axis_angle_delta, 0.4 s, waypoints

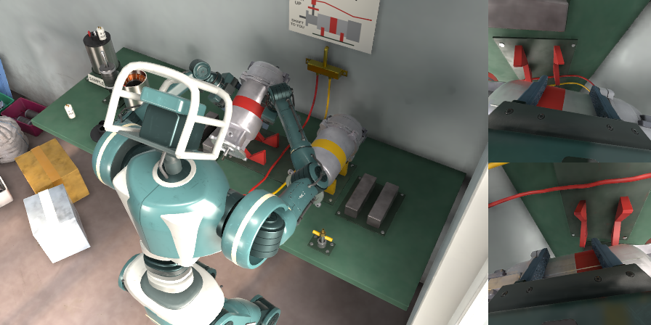R 590 105 159, 32 37 -87, -93 -7 -37, 81. L 583 229 151, 34 -52 -78, 93 5 36, 81. Base. Camera -449 -602 1328, 52 42 -75, 58 -81 -6

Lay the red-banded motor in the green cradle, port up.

right position: -0.7 -0.2 -2.5; rotation: 0.10 0.99 -0.09 11.9; gripper: 8.2
left position: -0.8 -3.4 -2.3; rotation: -0.25 0.97 -0.04 11.7; gripper: 8.2
base: 0.0 0.0 0.0
